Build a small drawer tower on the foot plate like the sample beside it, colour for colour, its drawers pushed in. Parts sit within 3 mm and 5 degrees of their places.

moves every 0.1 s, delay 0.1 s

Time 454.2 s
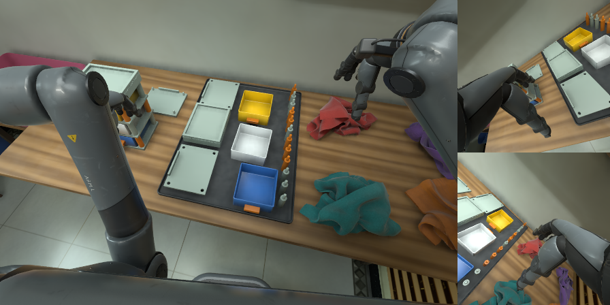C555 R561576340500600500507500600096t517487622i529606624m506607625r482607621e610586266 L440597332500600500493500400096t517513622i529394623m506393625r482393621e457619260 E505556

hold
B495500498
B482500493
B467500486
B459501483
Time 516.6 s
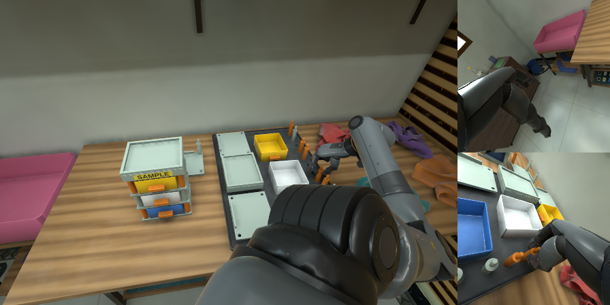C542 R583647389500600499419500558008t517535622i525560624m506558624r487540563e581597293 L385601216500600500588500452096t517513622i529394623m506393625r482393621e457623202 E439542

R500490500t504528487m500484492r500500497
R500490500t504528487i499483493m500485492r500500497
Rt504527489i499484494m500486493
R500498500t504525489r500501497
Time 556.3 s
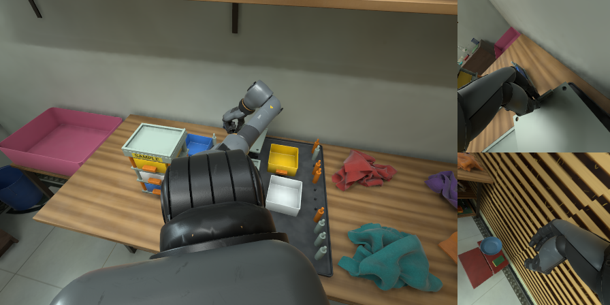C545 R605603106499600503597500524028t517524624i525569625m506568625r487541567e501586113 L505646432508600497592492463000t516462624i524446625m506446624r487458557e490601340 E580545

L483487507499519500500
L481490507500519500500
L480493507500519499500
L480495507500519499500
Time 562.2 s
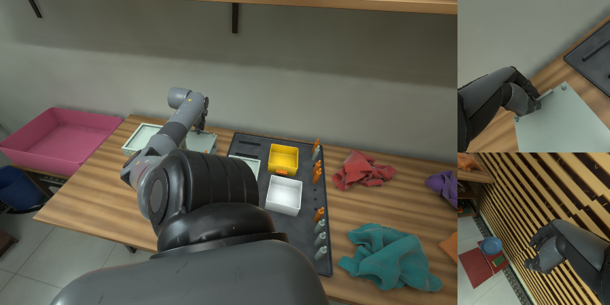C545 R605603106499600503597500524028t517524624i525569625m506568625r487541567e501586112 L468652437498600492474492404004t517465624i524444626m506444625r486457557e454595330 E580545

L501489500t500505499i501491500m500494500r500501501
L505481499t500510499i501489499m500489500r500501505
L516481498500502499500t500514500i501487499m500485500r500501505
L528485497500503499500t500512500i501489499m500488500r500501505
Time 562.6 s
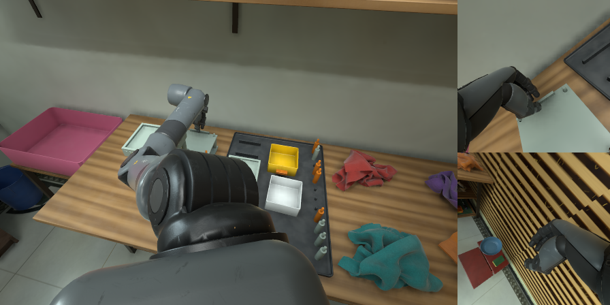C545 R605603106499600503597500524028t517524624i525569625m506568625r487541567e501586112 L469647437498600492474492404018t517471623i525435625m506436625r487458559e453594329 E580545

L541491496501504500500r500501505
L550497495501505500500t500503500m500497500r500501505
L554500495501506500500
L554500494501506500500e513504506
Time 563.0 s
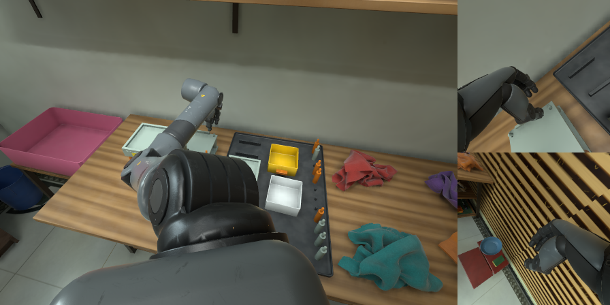C545 R605603106499600503597500524028t517524624i525569625m506568625r487541567e501586112 L488644435498600493467493406037t516480623i526427624m506427625r487460566e457597330 E580545

L554500494501506500500
L554500494501507499500
L554500494501507499500
L554500494501507500500
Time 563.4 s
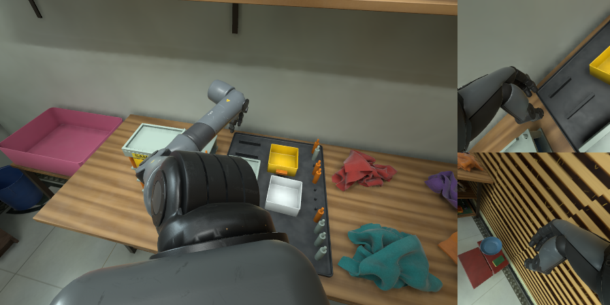C545 R605603106499600503597500524028t517524624i525569625m506568625r487541567e501586113 L512644433498600495458495409038t516481624i526426624m506426625r487460567e465599333 E580545

L554500494501506499500
L553500494501506499500
L553500494501507499500
L554500495501507500500
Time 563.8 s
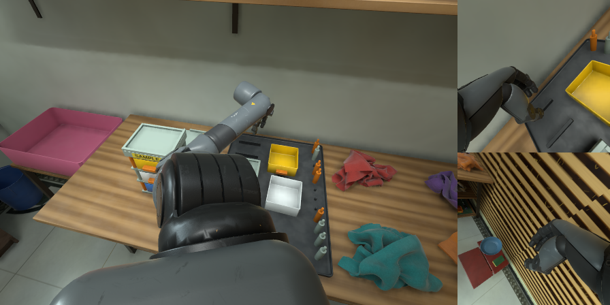C545 R605603106499600503597500524028t517524624i525569625m506568625r487541567e501586112 L536644430498600497450496414038t516481624i526426624m506426625r487460567e475600337 E580545

L554501494501507499500
L554500494502507499500
L554500494502506499500
L554500494501506499500
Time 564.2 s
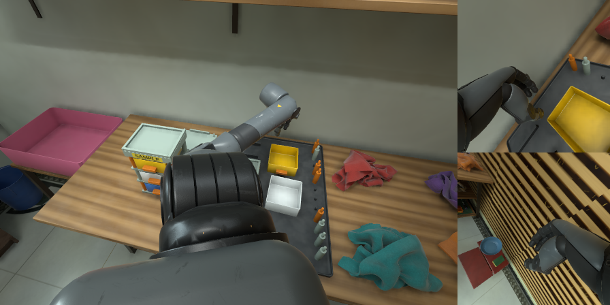C545 R605603106499600503597500524028t517524624i525569625m506568625r487541567e501586112 L563644428498600499440498420038t516481624i526426624m506426625r487460567e490600341 E580545

L553501494501506499500
L553501494501506499500
L549503495501505499500
L542505495501504499500
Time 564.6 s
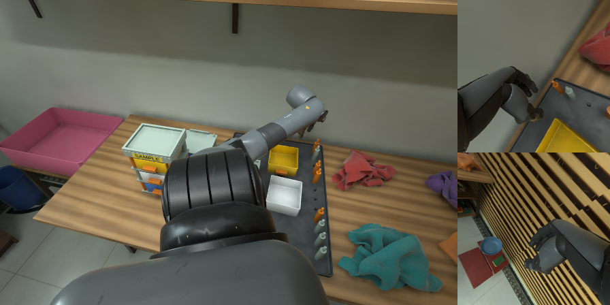C545 R605603106499600503597500524028t517524624i525569625m506568625r487541567e501586112 L583644425499600500434499425038t516481624i526426624m506426625r487460567e507597343 E580545

L528509496501503500500
L515511498
L506508499
hold
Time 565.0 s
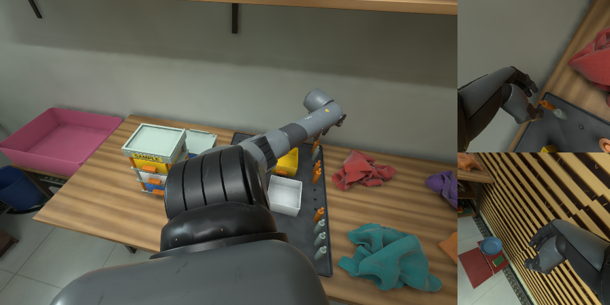C545 R605603106499600503597500524028t517524624i525569625m506568625r487541567e501586113 L594648424499600501431500427038t516481624i526426624m506426625r487460567e516595342 E580545

hold
hold
hold
L499512500t500496500i500502500m500503500
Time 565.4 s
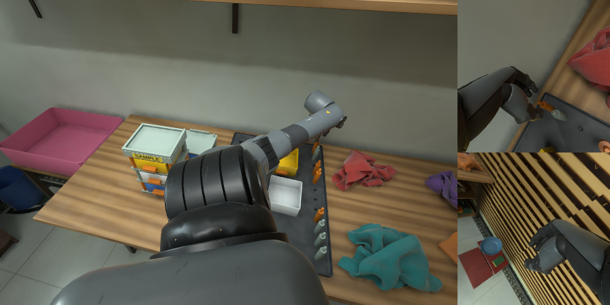C545 R605603106499600503597500524028t517524624i525569625m506568625r487541567e501586113 L594648424499600501431500427038t516481624i526426624m506426625r487460567e516595342 E580545

L499523501t500490500i499508500m500508500
L500524500t500487500i499511500m500512500
L500520500t500488500i499511500m500512500
L500513500t501497500i500504500m500502500
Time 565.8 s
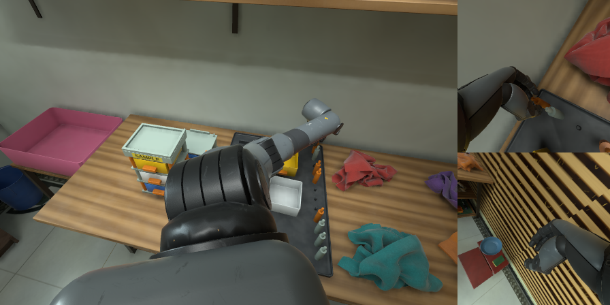C545 R605603106499600503597500524028t517524624i525569625m506568625r487541567e501586112 L594658424499600501431500427016t516469624i525436625m506437625r487460567e519595340 E580545

L500507500t501492498i500505499m500504498r500500499
Lt502480492i499510496m500509495r500500497
Lt503477491i499512496m500512495
Lr500500497
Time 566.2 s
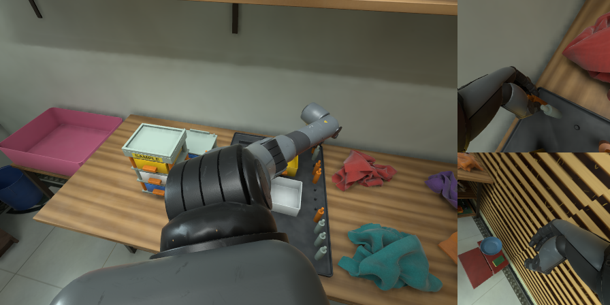C545 R605603106499600503597500524028t517524624i525569625m506568625r487541567e501586113 L594660424499600501431500427009t517464622i525439624m506439623r487460564e520595340 E580545

L500499500r500500497
L500496500i499512496r500500497
L500493500r500500497
L500491500
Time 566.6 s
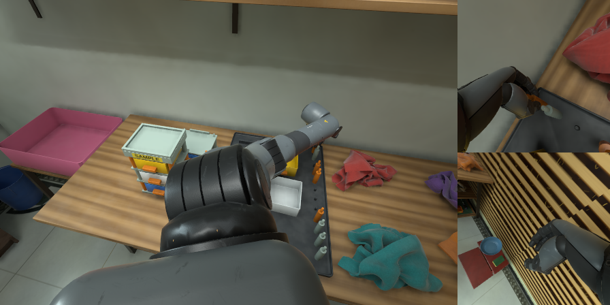C545 R605603106499600503597500524028t517524624i525569625m506568625r487541567e501586112 L594658424499600501431500427008t517464622i525439624m506440624r487460561e519595340 E580545

L499491500r500499497
L499494500
L500498500
Lr500499498
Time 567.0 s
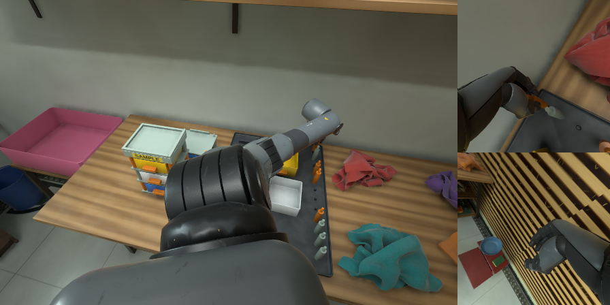C545 R605603106499600503597500524028t517524624i525569625m506568625r487541567e501586113 L594656424499600501431500427008t517464622i525439624m506440624r487459558e518596340 E580545

hold
hold
L497490500
L492482501500499499500
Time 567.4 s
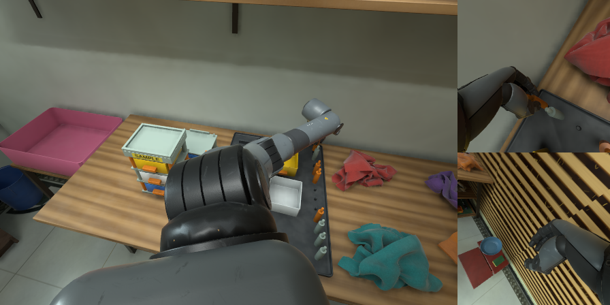C545 R605603106499600503597500524028t517524624i525569625m506568625r487541567e501586112 L593654424499600501431500427008t517464622i525439624m506440624r487458557e517596341 E580545

L479480502501498499500
L466483504500497500500
L456487505500496500500t502479491m500511495r500499500
L451490505500496500500t503476490i499514495m500513494
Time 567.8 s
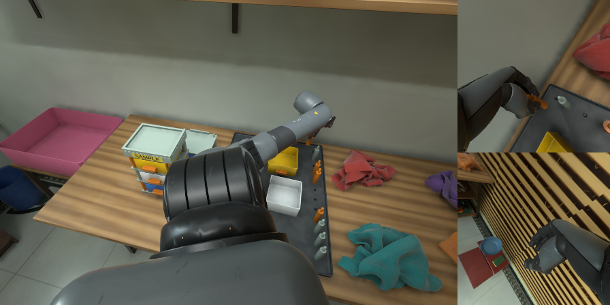C545 R605603106499600503597500524028t517524624i525569625m506568625r487541567e501586112 L580647426500600502435502424008t517464622i525439624m506440624r486458556e502599342 E580545

L448492505500496500500t503473488i499516494m500514493
L449492505500495500500t504472487i499517493m500515493
L448493505500495500500
L448493506500495500500
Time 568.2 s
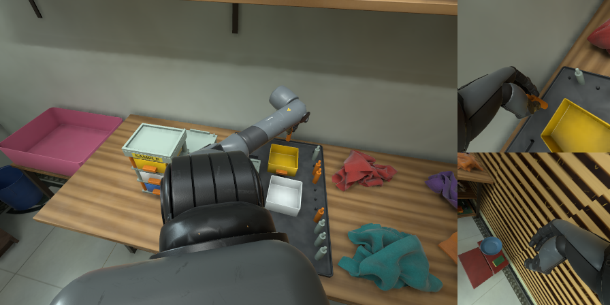C545 R605603106499600503597500524028t517524624i525569625m506568625r487541567e501586112 L557643428500600503440502420008t517464622i525439624m506440624r486457557e484601339 E580545

L448493506500495500500e465496494
L448493505500494501500t504475489i499515495m500514494
L448492505500494501500t503481493i499511496m500510496
L448493505500494500500t503480492i499512496m500511495
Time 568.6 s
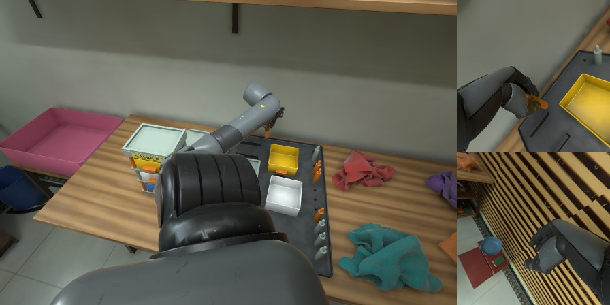C545 R605603106499600503597500524028t517524624i525569625m506568625r487541567e501586112 L532640430500600503448502415008t517464623i525439624m506440624r486457557e470599335 E580545

L449493506500495500500t502481493i499511496m500510495
L449492506500495500500
L449492505500494500500
L448493505500494500500
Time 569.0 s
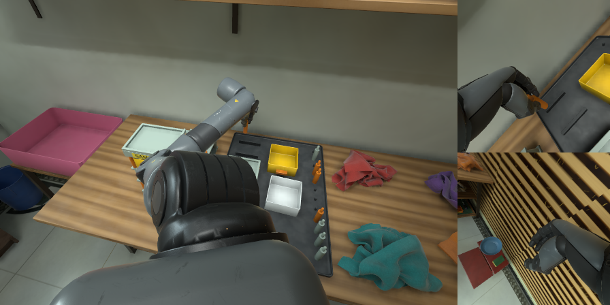C545 R605603106499600503597500524028t517524624i525569625m506568625r487541567e501586112 L512637433500600503455503411008t517465623i525439624m506440624r486457557e459598330 E580545

L448493505500494500500
L448493505500494500500
L449492506501495501500
L448492506501495501500
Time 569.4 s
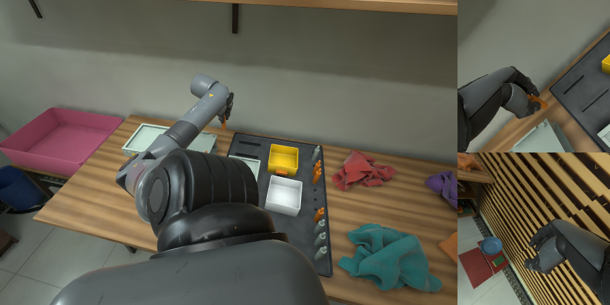C545 R605603106499600503597500524028t517524624i525569625m506568625r487541567e501586113 L489634435499600504462503407008t517465623i525439624m506440624r486457557e451595326 E580545

L448493505500495500500
L448494505500495500500
L449496505500495500500t503479491i499512495m500511495
L451499505500495501500
